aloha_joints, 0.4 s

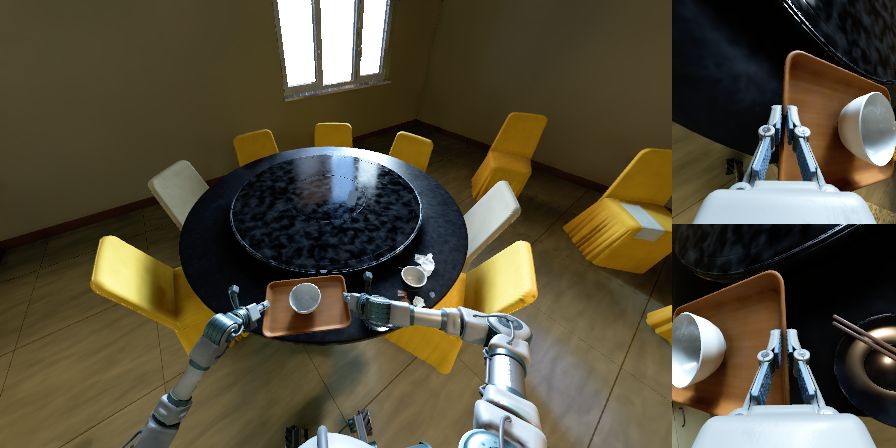R joints 62 51 -83 120 -152 56 95, 525 -133 97, 65 29 -70, -5 -90 -42, 7. L joints 23 36 -26 116 -142 67 47, 542 180 101, 63 -35 -70, -2 -90 44, 6. Torso joints 343. Base. Head -10 43. Camera 99 -14 893, 72 -13 -68, -17 -99 0
[0.396, 0.636, -0.450, 2.019, -2.482, 1.173, 0.814, 0.06, 1.089, 0.887, -1.445, 2.088, -2.656, 0.970, 1.649, 0.07, 0.343, 0.000, 0.000, 0.000, -0.173, 0.746]

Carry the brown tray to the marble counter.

[0.549, 0.615, -0.443, 2.121, -2.450, 1.398, 0.915, 0.00, 1.251, 0.946, -1.393, 2.154, -2.409, 1.029, 1.529, 0.00, 0.343, 0.000, 0.000, 0.000, -0.173, 0.746]
